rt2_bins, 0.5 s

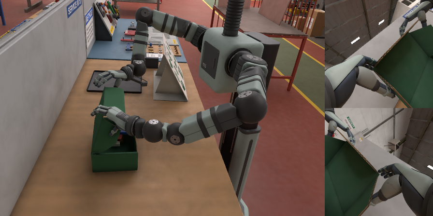R 574 -19 214, 66 38 -65, 57 32 76, 78, tips 9 -6 104, 18 85 106, 3 84 105, -10 85 102. L 604 212 207, 53 -53 -67, -47 47 -74, 78, tips 11 6 104, 17 -85 105, 3 -84 105, -10 -85 102. Base. Camera 696 1050 747, -29 -82 -49, -95 30 7

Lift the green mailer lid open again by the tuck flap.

0 93 146 96 119 144 167 11 131 128 128 128 128 128 128 128 128 128 128 128 90 119 96 140 141 90 11 129 127 128 128 128 128 128 128 128 128 128 128 128 128 128
